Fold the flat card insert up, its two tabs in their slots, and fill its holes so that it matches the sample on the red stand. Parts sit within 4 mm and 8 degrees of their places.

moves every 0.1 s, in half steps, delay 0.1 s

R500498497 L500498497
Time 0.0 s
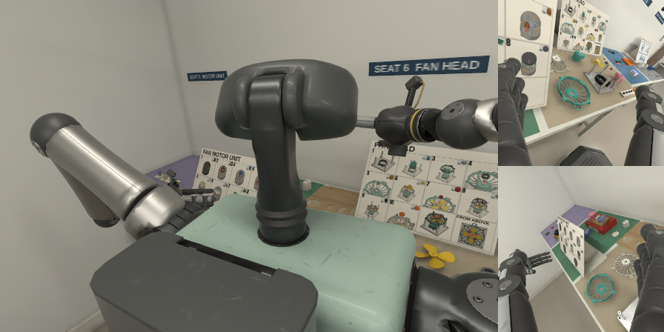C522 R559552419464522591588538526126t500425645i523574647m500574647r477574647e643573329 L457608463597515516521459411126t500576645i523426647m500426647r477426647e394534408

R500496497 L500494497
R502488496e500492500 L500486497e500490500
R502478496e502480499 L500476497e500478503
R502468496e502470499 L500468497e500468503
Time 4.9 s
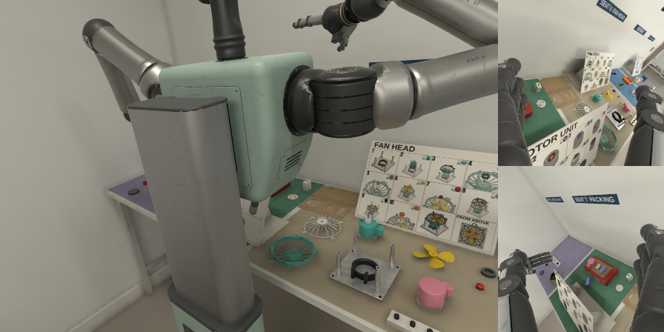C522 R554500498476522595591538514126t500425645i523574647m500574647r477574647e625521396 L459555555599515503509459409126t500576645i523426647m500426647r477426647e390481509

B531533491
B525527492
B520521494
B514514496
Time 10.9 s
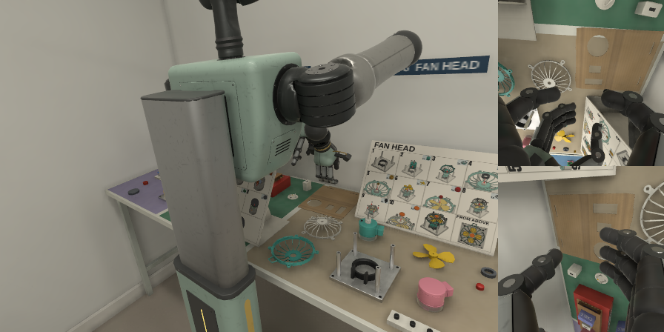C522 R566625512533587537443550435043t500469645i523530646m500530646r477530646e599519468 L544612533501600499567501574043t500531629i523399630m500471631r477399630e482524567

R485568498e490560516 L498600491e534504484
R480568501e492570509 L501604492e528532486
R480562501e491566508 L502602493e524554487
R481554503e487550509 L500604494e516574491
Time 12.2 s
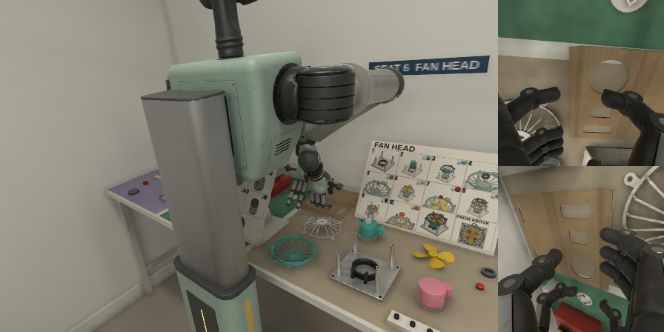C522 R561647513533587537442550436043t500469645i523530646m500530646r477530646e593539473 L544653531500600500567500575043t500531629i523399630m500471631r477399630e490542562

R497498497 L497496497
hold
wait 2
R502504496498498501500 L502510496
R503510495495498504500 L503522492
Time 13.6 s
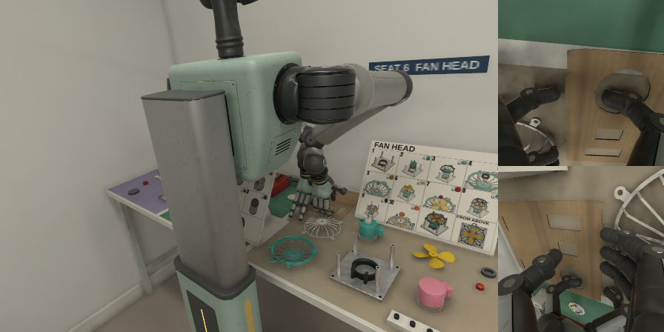C522 R562653511528590532441543432043t500469645i523530646m500530646r477530646e597540469 L545665529500600500566500575043t500531629i523399630m500470630r477399630e493551558

hold
hold
L499500498t500495501m500503501
L499498498t500494501m500504501
Lm500505500
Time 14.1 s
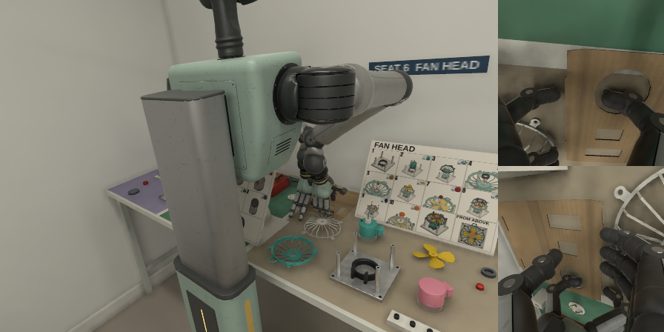C522 R562653511528590532441543432043t500469645i523530646m500530646r477530646e597540469 L545665529500600500566500575039t500529629i523399630m500472630r477399630e493551558

Lt500496500m500505500
Lt500497500m500505500
Lm500505500
Lt500498500m500505500
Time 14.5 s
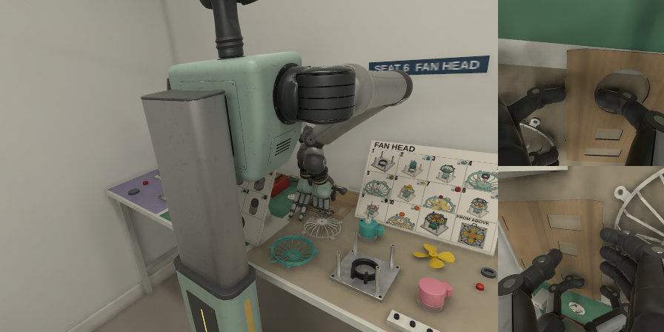C522 R562653511528590532441543432043t500469645i523530646m500530646r477530646e597540469 L545665530500600500566500575029t500525629i523399630m500478630r477399630e493551558

Lt500497500m500499500
Lt500501500m500501500
Lt500499499i500500499m500504499r500500499
L499494498498500501500t500497498i500502502m500508497r500502502
L499490498497500503500i500505504r500505504
L500484500494500505500t500495498i500505504m500508497r500505504
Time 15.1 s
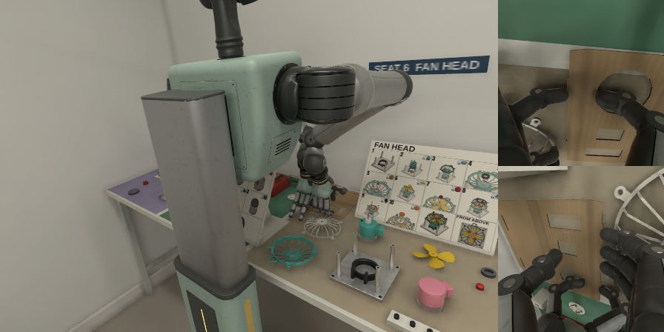C522 R562653511528590532441543432043t500469645i523530646m500530646r477530646e597540469 L545665529499600499566501575027t500525629i523402633m500480631r477402633e493550559

L500480500492500507500i500506504m500509497r500506504
L503474500491500508500i500507505m500509496r500507505
L501470502489500509500t500494497i500507504r500507504
L501474502489500509500i500507504m500509496r500507504
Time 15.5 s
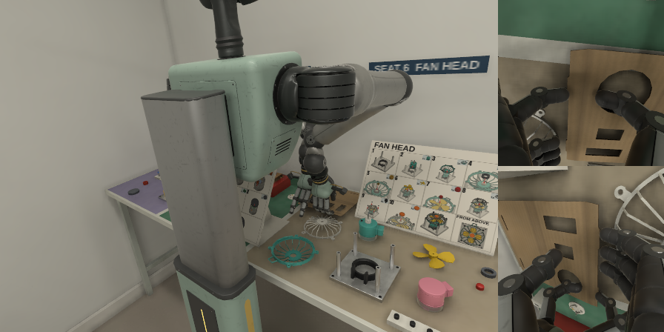C522 R562653511528590532441543432043t500469645i523530646m500530646r477530646e597540469 L546660530494600493566509575027t500525629i523409638m500480631r477409638e493548559

L500482500492500507500i500507504r500507504
L500490497i500507504r500507504
Li500507504r500507504
hold
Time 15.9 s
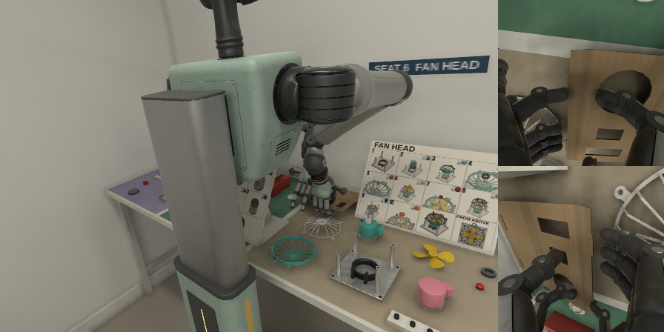C522 R562653511528590532441543432043t500469645i523530646m500530646r477530646e597540469 L546657530490599489565515574027t500525629i523417643m500480631r477417643e494547559

L499498498500500500500
R499500498
R504506505
R509512511
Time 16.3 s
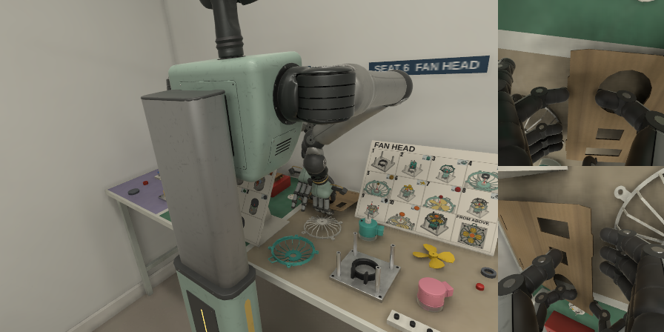C522 R563653511528590532441543432043t500469645i523530646m500530646r477530646e597541469 L546657530490599488565515574027t500525629i523421645m500480631r477421645e494547559

R515518514
R517520517
R513518515 L499502498502500499500
R509512511e503516492 L499504498
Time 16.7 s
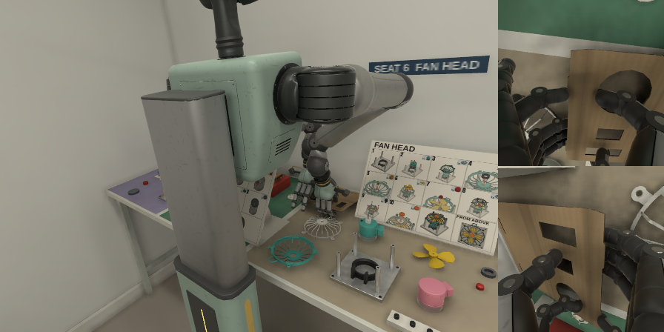C522 R566658515528590532441543432043t500469645i523529646m500530646r477530646e598543468 L546657530490599489565515574027t500525629i523421645m500480631r477421645e494547559

R504506505e508512491 L497504497503500497500
R502500499500500500500 L497504497
L497504497502500499500
hold
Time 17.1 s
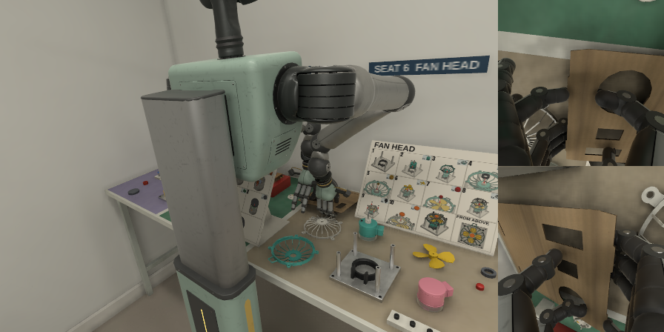C522 R567659516528591532441542431043t500469645i523529646m500529646r477530646e598544467 L545659530491599490565513575027t500525629i523421645m500480631r477421645e494547559

hold
hold
R497496500500502500500 Lt500497499m500505498
R497494500500504500500 L499500498t500500501m500501500
L499498498t500501500m500499500
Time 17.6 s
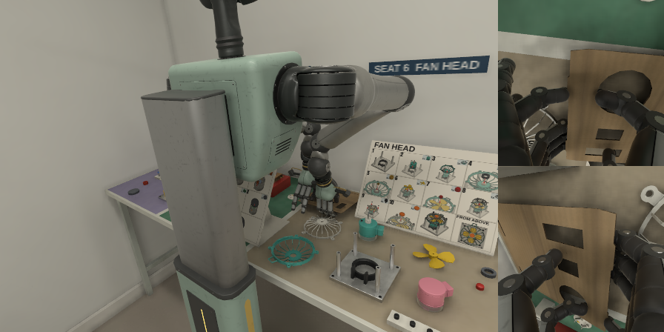C522 R566658516528591532440542432043t500469645i523529646m500530646r477530646e598544467 L545659530492599490565513575027t500525629i523421645m500480631r477421645e494547559

L499496498
L502494499t500502500m500498500
L502492499500502500500t500504500i500490494m500495500r500490494
L501482502t500507500i500484490m500492500r500484490
